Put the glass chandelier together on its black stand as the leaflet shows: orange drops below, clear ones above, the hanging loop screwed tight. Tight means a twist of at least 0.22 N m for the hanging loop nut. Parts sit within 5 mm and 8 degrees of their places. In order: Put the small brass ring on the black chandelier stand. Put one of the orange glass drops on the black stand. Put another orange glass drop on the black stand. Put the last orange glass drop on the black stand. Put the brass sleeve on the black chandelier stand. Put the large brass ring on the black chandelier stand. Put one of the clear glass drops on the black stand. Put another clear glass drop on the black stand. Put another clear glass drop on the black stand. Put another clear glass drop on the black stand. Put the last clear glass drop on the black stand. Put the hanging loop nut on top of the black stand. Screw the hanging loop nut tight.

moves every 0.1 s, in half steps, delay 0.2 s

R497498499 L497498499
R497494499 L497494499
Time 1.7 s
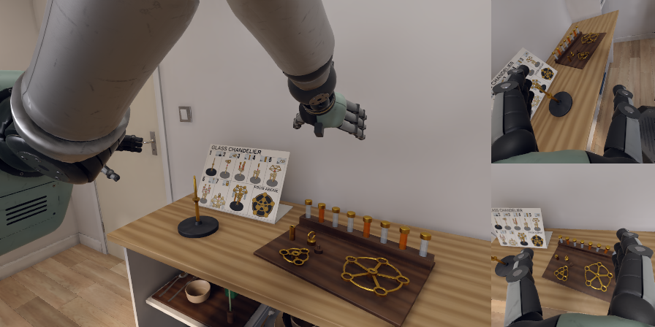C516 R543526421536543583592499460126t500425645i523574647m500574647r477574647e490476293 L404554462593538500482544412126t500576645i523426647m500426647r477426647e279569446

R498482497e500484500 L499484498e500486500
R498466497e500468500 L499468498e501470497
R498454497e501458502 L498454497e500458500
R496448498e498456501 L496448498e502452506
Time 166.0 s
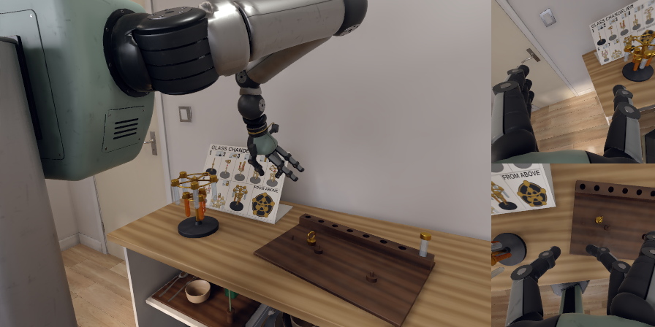C516 R517572472523593529582498442040t500471645i523602629m500528647r477602630e549472403 L342534500549538579565544438126t500576645i523426647m500426647r477426647e299551386

R598514467500508500500
R598516469500508500500
R600518468502506499500e518536424
R600518468502506499500e514534428
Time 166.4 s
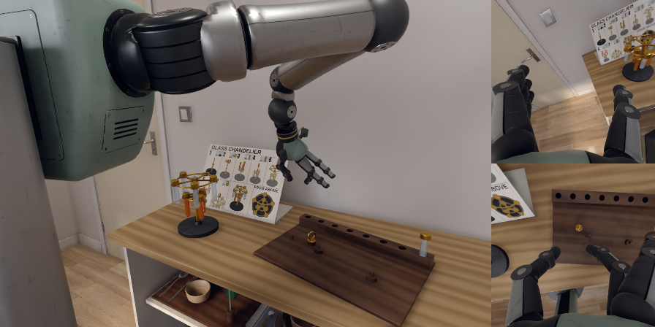C516 R539575465525593528579498438040t500471645i523602629m500528647r477602630e556480385 L342534500549538579565544438126t500576645i523426647m500426647r477426647e298551386

R598516469502506499500
R597516470502506499500
R597520470499508498500
R597520470499508498500
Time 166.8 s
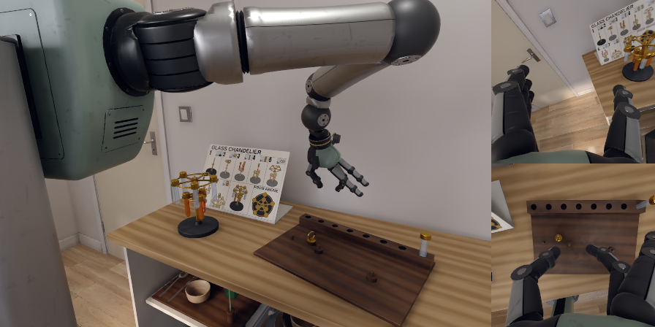C516 R561579459526592528576498435040t500471645i523602629m500528647r477602630e558486371 L342534500549538579565544438126t500576645i523426647m500426647r477426647e299551386

R595520471502506499500
R598522469502506499500
R597522470502506499500
R596524468502508499500
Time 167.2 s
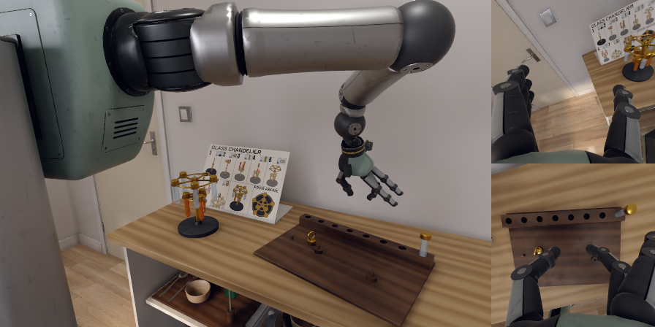C516 R586585452528592526572498431040t500471645i523602629m500528647r477602630e558489365 L342534500549538579565544438126t500576645i523426647m500426647r477426647e299551386

R594524469502508499500r500501499
R595526471501506497500
R593532472499506498500
R589534472499506498500
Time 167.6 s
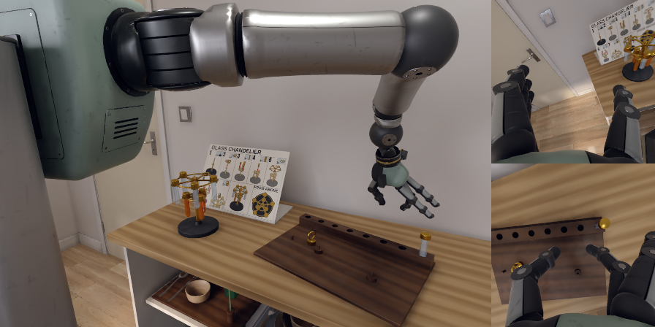C516 R607591445529592525568498427040t500471645i523602629m500528647r477602630e558491366 L342534500549538579565544438126t500576645i523426647m500426647r477426647e299551386

R565530479502504499500
R538524486502504499500
R514512493
hold
